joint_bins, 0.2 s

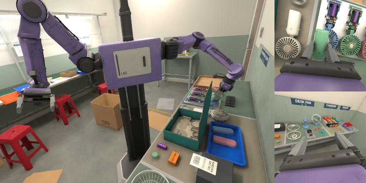R joints 161 21 -76 142 -128 111 136, 309 -439 342, 94 27 -21, 33 -88 34, 94. L joints 75 121 69 103 -52 -92 49, 135 573 95, -28 -28 -92, -71 70 0, 43. Torso joints 838. Base. Camera 840 -127 574, -90 16 -41, 23 97 -11

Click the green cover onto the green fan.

128 131 129 127 129 127 126 255 133 152 116 132 117 129 108 91 131 128 128 128
